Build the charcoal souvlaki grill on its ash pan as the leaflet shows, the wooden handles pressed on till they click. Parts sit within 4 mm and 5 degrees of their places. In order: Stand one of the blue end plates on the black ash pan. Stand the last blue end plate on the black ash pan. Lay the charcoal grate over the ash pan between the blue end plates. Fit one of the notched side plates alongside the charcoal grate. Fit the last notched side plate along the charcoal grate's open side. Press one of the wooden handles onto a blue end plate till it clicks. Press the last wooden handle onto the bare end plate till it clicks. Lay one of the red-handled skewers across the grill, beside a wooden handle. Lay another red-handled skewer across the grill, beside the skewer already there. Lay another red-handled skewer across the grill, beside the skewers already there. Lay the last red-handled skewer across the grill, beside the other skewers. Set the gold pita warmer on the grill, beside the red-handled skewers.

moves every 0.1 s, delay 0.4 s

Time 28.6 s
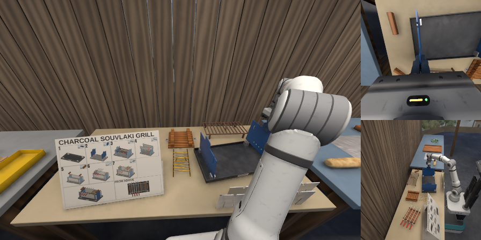C532 R613594375500600500402500481003e558527299

hold
R500496499
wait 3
R499498499
R500500499
R501502499500501500500
R501503499
R501503498
R500502499
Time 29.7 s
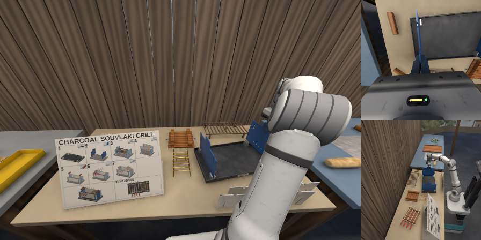C532 R612594375500600500402500481003e558527299

R501502499
R500503500
R500503499
R499503499
R499503499
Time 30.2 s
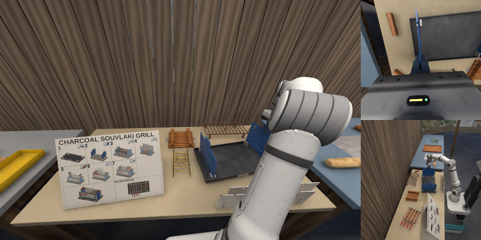C532 R613597374500600500402500482003e559527299

R500503500
R500502500
R500503499
R500503499
R500503499
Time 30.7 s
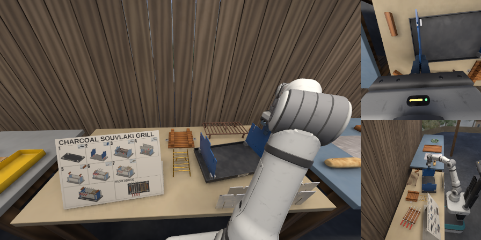C532 R613600374500600500402500482003e559527299

R500502499
R500503499
R500503499
R500503500
R500503500
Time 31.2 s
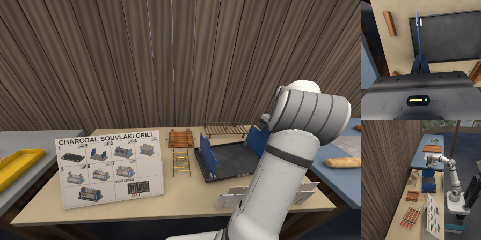C532 R613602374500600500402500482003e559527300

R500504499
R500497499
hold
hold
hold
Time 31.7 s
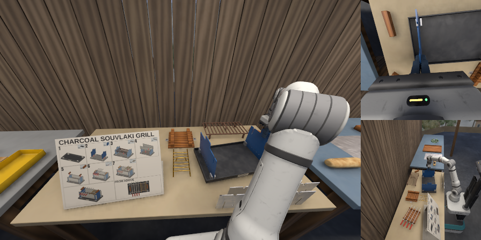C532 R613604375500600500402500481003e559528300

hold
hold
R500500499500500500510
R500500499500500500505
R500499499
R500496500
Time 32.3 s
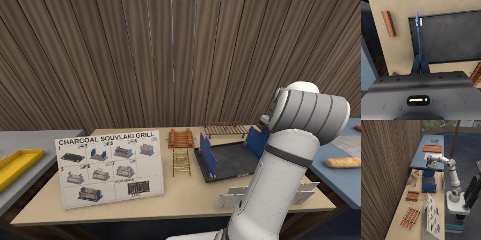C532 R613604374500600500402500481003e559528300

R500493500
R500490500
R500488500
R500487500
R500487500
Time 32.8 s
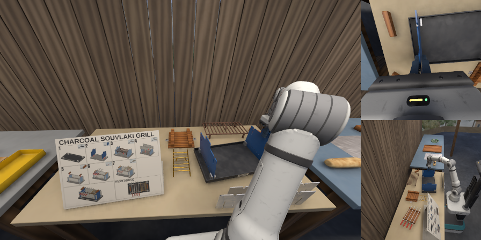C532 R613603374500600500402500481006e559527300

R500487500
R500487500
R500487500
R500486500
R500483500
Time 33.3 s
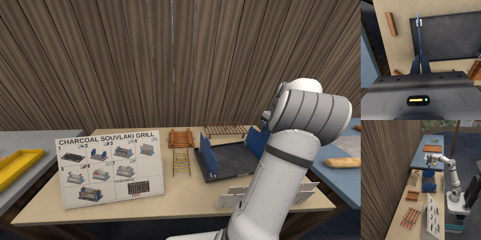C532 R613596374500600500402500481006e559527299

R499479500500500500520
R493472499
R484468497500500499500
R466476493500500498500
R449490490500500497500
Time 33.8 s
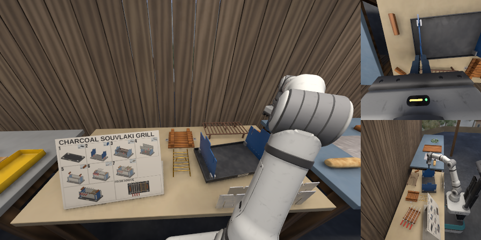C532 R613588374500600500402500481009e558527299

R437502488
R435506487500500498500
R435508487
R435508488
R435508488500500500500
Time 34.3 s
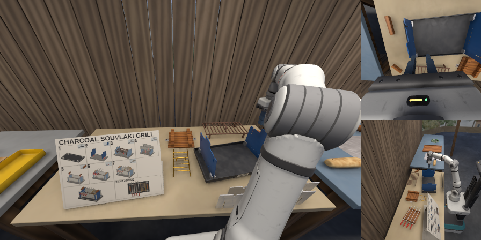C532 R591580370503600501402503482026e547521289

R435508488
R435509488
R437510488500500500500
R444511490
R452510492
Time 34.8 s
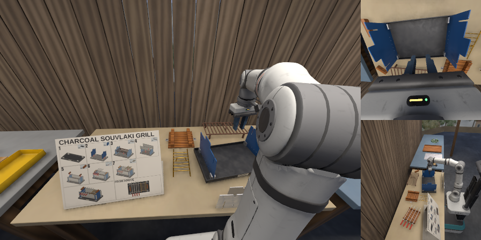C532 R562584365505600501402505482026e535517274

R466508495
R478507496
R488506498
R494505499
hold
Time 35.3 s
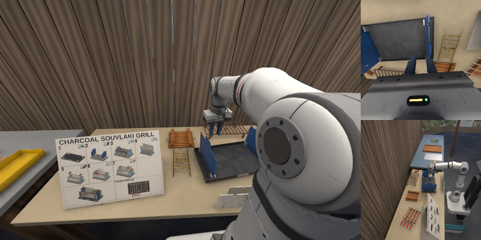C532 R535589360506600501402506482026e532516267

hold
R500500500
hold
hold
hold
R503507501500500503506
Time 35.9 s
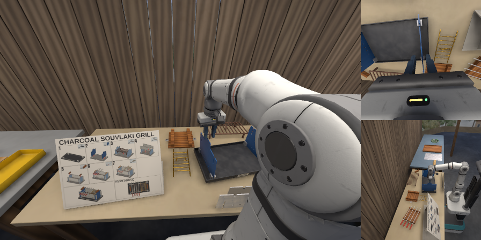C532 R532591359505600501402505482026e532516267

R506515501499500505500
R506523501499500504500
R503526500
R500524500
R500520500
R500513500
R500506500
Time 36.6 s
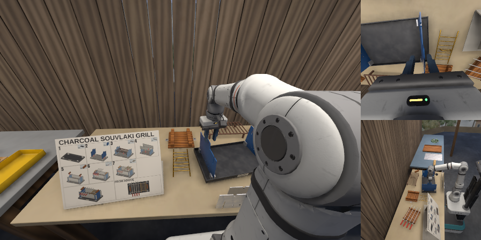C532 R534600360500600500402500481032e532516270

R500501500
R500500500
R500500500500500500468
hold
hold
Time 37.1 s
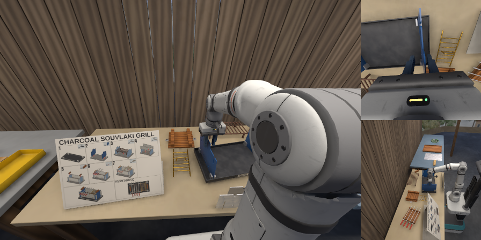C532 R534605360500600500402500481032e532517271

hold
hold
hold
hold
hold
R500500500500500500510
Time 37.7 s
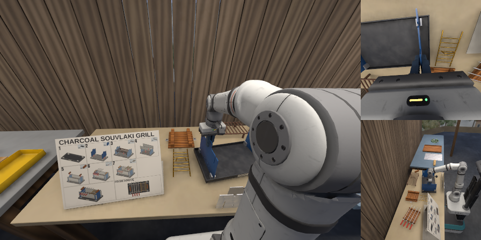C532 R534605360500600500402500481003e532517271

R500500500500500500505
R500498500
R500494499
R500490499
R500488500
R500488501
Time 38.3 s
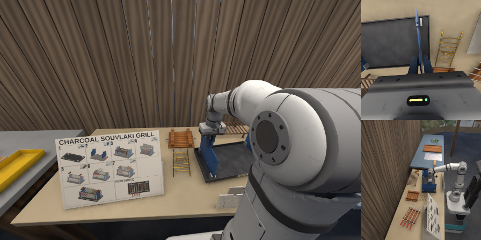C532 R534605360500600500402500481006e532517271

R500488501
R500487499
R500487500
R500487500
R500486500
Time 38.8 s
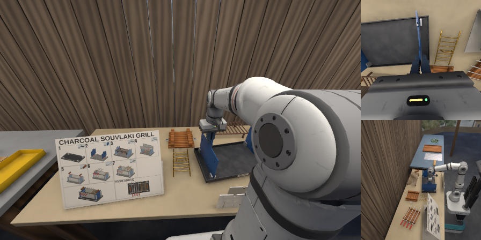C532 R534599360500600500402500481006e532516270

R500484500
R500481500
R502476505500500500524
R507471512500501500500
R516476525500502500500
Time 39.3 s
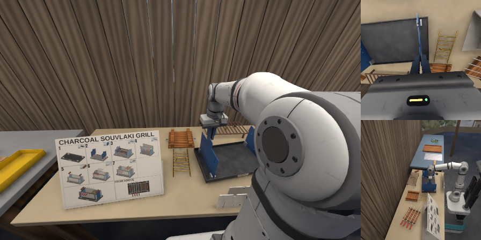C532 R534592360500600500402500481006e532516268

R526489539500505500500
R532505550500506500500
R534516553500506500500
R534522552500504500500
R534524551500503500500
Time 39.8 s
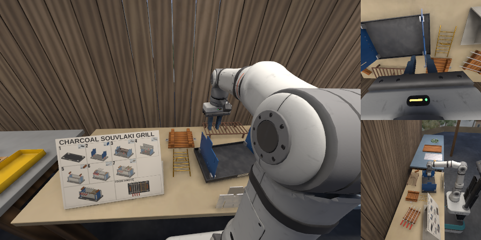C532 R541582371500600500401500486030e533517276

R533525552501502500500
R533525552501502500500
R533525552501502500500
R533526552
R533527552500502499500
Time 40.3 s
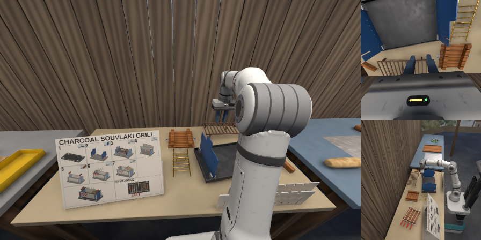C532 R556591394500600499400500492030e539525303

R532527551
R529526547
R525524540501501500500
R519519530
R513514520
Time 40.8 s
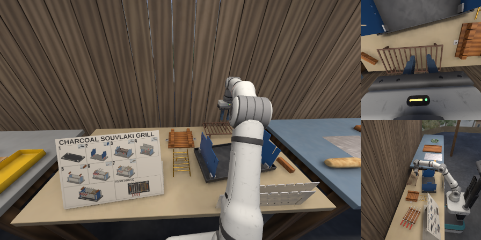C532 R574605422500600499400500495030e550545330

R507509511
R503506505
R501504502
hold
hold
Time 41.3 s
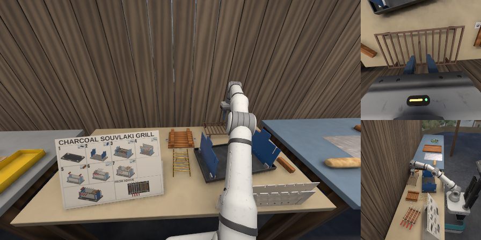C532 R581613434500600500400500496030e556564345

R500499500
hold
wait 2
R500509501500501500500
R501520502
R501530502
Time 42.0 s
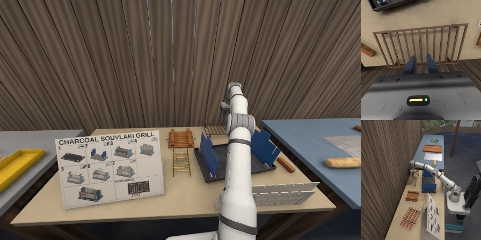C532 R582614434500600500400500496030e556565345

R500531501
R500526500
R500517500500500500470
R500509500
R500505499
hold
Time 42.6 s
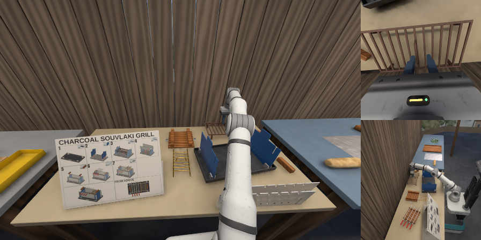C532 R582627435500600500400500497030e556566346

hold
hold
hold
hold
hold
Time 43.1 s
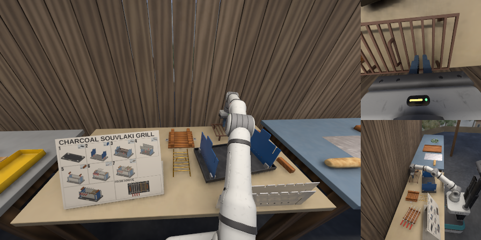C532 R582629435500600500400500497000e556566346

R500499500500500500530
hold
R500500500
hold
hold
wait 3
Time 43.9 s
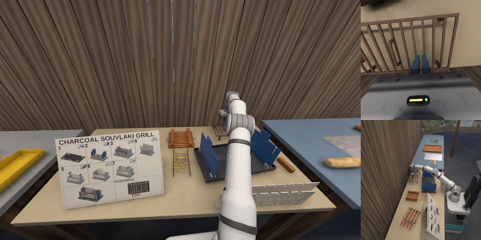C532 R582629435500600500400500497019e556566346

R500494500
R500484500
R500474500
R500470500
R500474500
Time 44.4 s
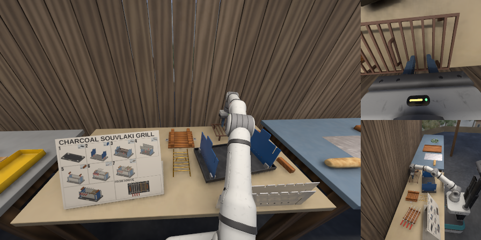C532 R582629435500600500400500497030e556566346

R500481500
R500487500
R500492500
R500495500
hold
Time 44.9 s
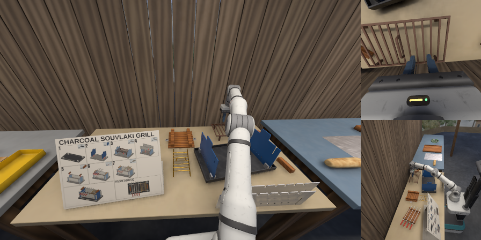C532 R582617435500600500400500497030e556567346

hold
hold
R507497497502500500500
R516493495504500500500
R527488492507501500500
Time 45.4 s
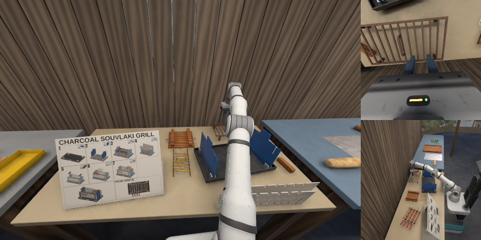C532 R582614435500600500400500497030e556568347

R533487492508501500500
R532493491508500500500
R526501492506500500500
R516508495504500500500
R508510498503500500500
R502508500502500500500
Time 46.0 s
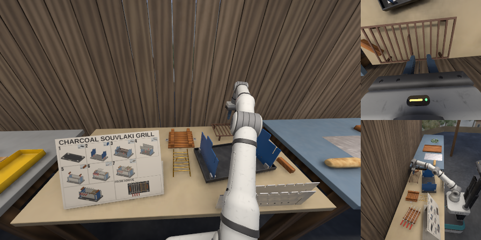C532 R593610432500600509400500497030e561559339

R500505500
hold
R500501500
hold
hold
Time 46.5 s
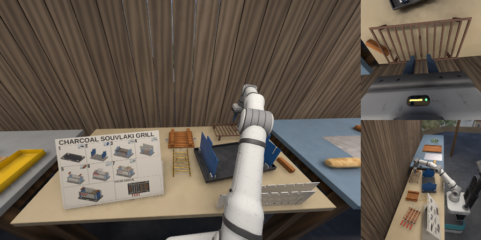C532 R599614431500599515400500497030e563556336

hold
R500510500
R501520500
R501530500
R500531500
R500526500
R500517500501500500470
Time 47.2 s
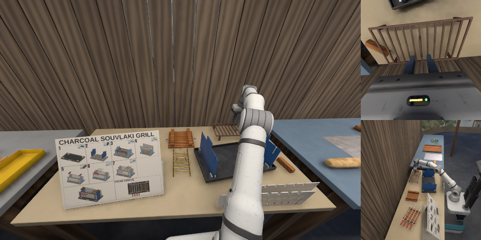C532 R599618431500599515400500497030e563556336

R500509500
R500504500
hold
hold
hold
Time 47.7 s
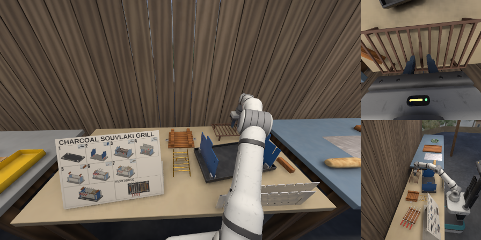C532 R599629431500599516400500497029e563557337

hold
hold
R501489499
R501478499499500500500
R501461498
R500448496
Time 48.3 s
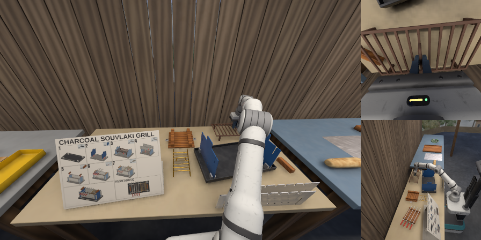C532 R599629431499599516400500497008e563557337

R501438492
R501434485
R500436476
R498439467
R494445457
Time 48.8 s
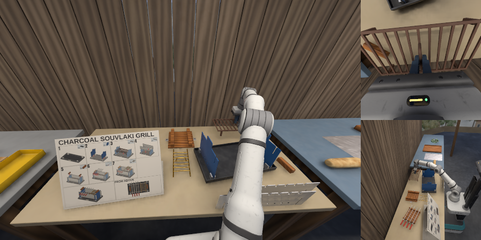C532 R599608429499599514400500497008e563555335

R489452450
R484460445
R479466443500499500500
R475474441500498500500
R471480440500497500500
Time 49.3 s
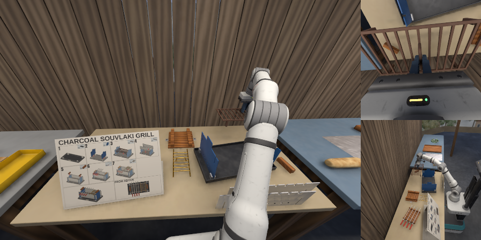C532 R597584412500599515400500497008e559539320

R468491441500495500500
R465501444500494500500
R467514453500493500500
R472521463500493500500
R483523477499494501500
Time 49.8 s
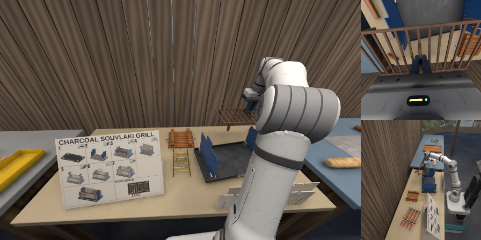C532 R585573384499599515400500493008e545521291

R491520488499496501500
R496513496
R498508498500499500500
hold
hold
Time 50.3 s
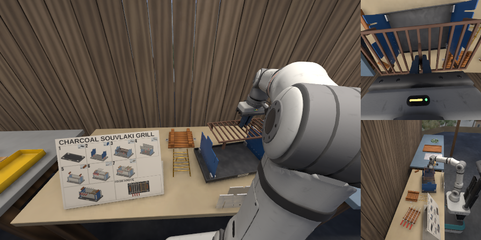C532 R574583368497599515402500483008e537517274

R500497500
hold
hold
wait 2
R500505500
R500513501
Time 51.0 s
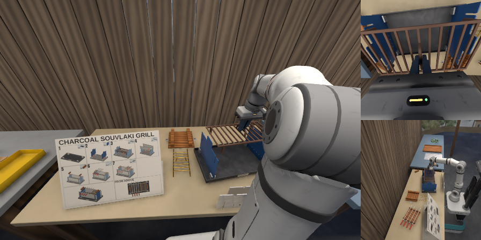C532 R573586367497599514402500482008e537517274

R500516500500499500500
R500513500
R500516499
R500522499
R500528499
R500529499
R500530499
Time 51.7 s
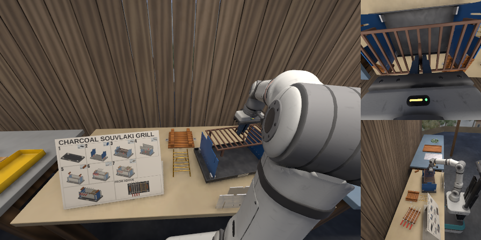C532 R573593368497599515402500481008e538517276

R500531499
R500531499
R500530499
R500526499
R500521499
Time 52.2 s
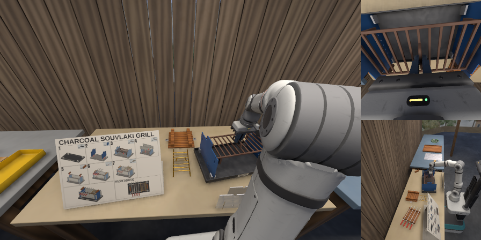C532 R573609368497599515402500481008e540518280

R499513499
R499507499
R500502499
hold
hold
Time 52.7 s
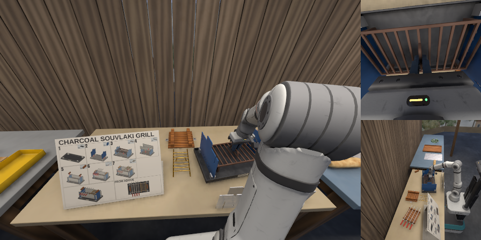C532 R573624368497599514402500481008e542519285

hold
R500499499
R500502500500501500516
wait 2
R500502500500500500500
hold
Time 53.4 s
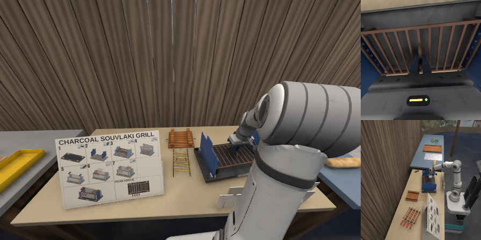C532 R573625368497599515402500481008e542520286

hold
hold
hold
R500499499
R500495499
R500489500
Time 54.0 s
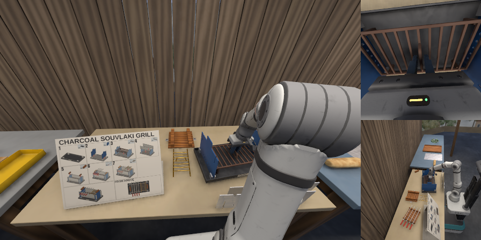C532 R573626368497599515402500481024e542520286

R500482500
R500478499500499500492
R501472496499493500500
R503469491498485500500
R506470485498476499500
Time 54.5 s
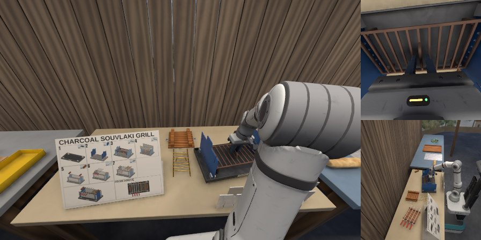C532 R573621368497599515402500481024e542519284

R508475479497471499500
R509480476497468498500
R510483474497467498500
R511486470498467498500
R514487465498467498500
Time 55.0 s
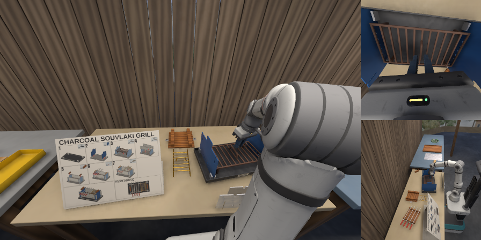C532 R576607361494599510414500449016e539518278

R517490456498468497500
R521492448498468497500
R524500441498470497500
R525508441499473497500
R523518448499476497500
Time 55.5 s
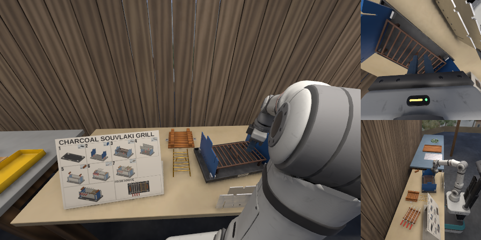C532 R582601346494600504450501413016e536516268

R518523458499479497500
R512524473499484498500
R507519485500489498500
R503513494500493499500
R501508498500496499500
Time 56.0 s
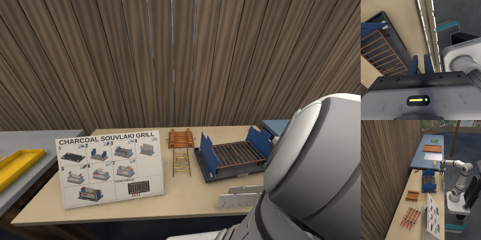C532 R593606319498600501493500400016e529516260

hold
R500501500
hold
hold
hold
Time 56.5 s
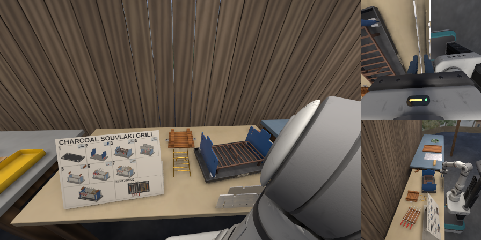C532 R595612315500600500505500400016e529516260

hold
hold
R500500501
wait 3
R502509501
R503519503
R503529503
R501531502
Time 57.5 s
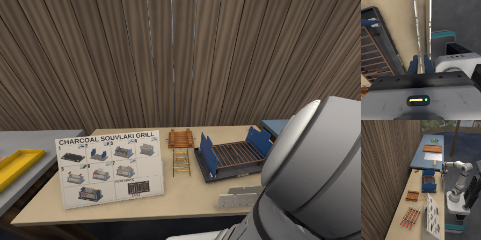C532 R595612315500600500505500400016e529516260

R500525500
R500516500500500500484
R500508499
R500505500
hold
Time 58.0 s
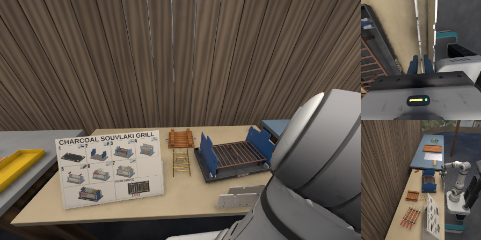C532 R596625316500600500505500400016e535516265

hold
hold
hold
hold
R500490500
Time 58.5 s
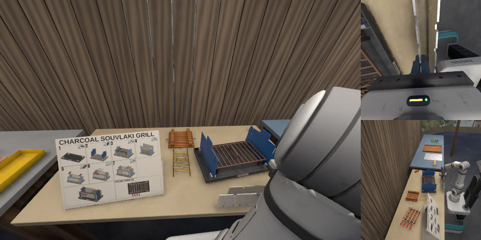C532 R596627316500600500505500400003e537516267

R500479501
R500464505500504500500
R500451510500509500500
R501442519500516499500
R500439524500523499500
R499443526500528499500
R498449525501530500500
